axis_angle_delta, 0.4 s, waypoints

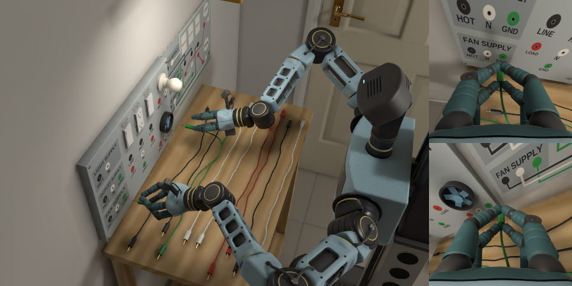R 600 -85 114, 93 10 -34, -8 -87 -48, 0, tips 19 -4 132, 19 7 132, -19 10 132, -19 -7 132. L 603 273 139, 90 0 -43, 8 -98 17, 0, tips 19 5 132, 19 -6 132, -19 -9 131, -19 9 131. Base. Camera 174 963 1169, 23 -66 -71, -94 -33 0

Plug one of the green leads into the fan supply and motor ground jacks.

right position: 1.3 3.3 0.4; rotation: 0.31 -0.30 0.90 5.0; gripper: 0.1; thumb: 0.0 0.6 -0.3; index: 0.0 -1.0 -0.4; middle: 0.0 -1.1 -0.4; ring: 0.0 1.0 -0.4
left position: 1.7 -0.2 0.0; rotation: -0.04 -0.23 -0.97 4.6; thumb: 0.0 -0.7 -0.3; index: 0.0 1.1 -0.5; middle: 0.0 0.7 -0.3; ring: 0.0 -0.7 -0.3
base: 0.0 0.0 0.0
